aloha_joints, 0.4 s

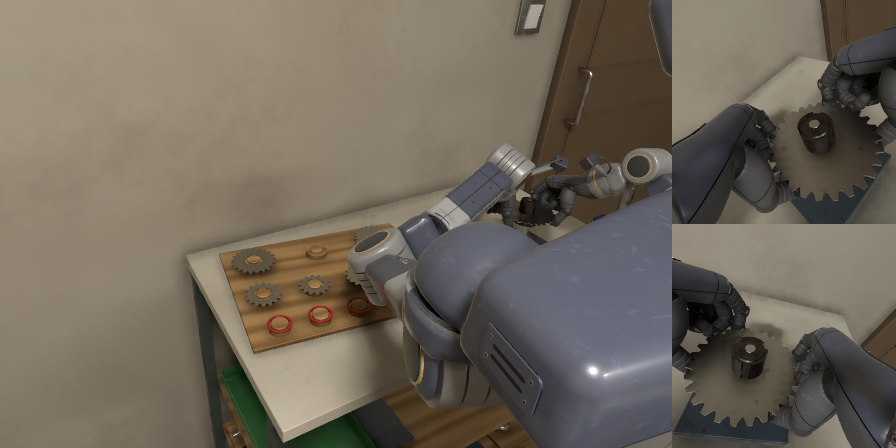R joints 66 55 -58 94 63 -72 18, 555 -302 883, 11 38 -92, 99 -5 10, 11, tips 18 28 106, 17 66 108, 6 43 74, -10 40 66, -21 39 60. L joints -13 71 -60 62 34 -66 59, 568 -217 884, 2 -32 -95, -96 25 -10, 11, tips 18 -29 106, 18 -65 107, 7 -44 74, -10 -40 66, -21 -39 60. Torso joints 463. Base. Camera -189 441 1405, 81 -30 -51, -32 -95 4
[-0.234, 1.234, -1.053, 1.087, 0.586, -1.147, 1.028, 0.11, 0.018, -0.029, 0.106, 0.018, -0.065, 0.107, 0.007, -0.044, 0.074, -0.010, -0.040, 0.066, -0.021, -0.039, 0.060, 1.153, 0.959, -1.010, 1.637, 1.093, -1.249, 0.313, 0.12, 0.018, 0.028, 0.106, 0.017, 0.066, 0.108, 0.006, 0.043, 0.074, -0.010, 0.040, 0.066, -0.021, 0.039, 0.060, 0.463, 0.000, 0.000, 0.000]

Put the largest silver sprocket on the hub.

[-0.216, 1.229, -1.076, 1.101, 0.592, -1.138, 1.034, 0.10, 0.019, -0.029, 0.105, 0.017, -0.065, 0.108, 0.006, -0.044, 0.075, -0.010, -0.040, 0.066, -0.021, -0.039, 0.060, 1.162, 0.947, -1.015, 1.629, 1.094, -1.241, 0.286, 0.11, 0.018, 0.029, 0.106, 0.017, 0.066, 0.109, 0.006, 0.044, 0.074, -0.010, 0.040, 0.065, -0.021, 0.039, 0.060, 0.462, 0.000, 0.000, 0.000]
